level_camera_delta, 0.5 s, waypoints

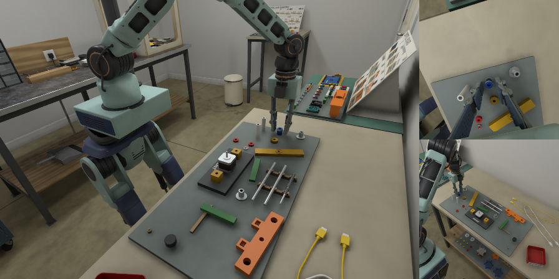R 225 431 739, 0 100 0, 85 0 -53, 33. Base. Camera 475, -4 53 84, 100 7 0

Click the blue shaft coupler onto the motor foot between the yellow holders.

R500502500500500500467 B500500500
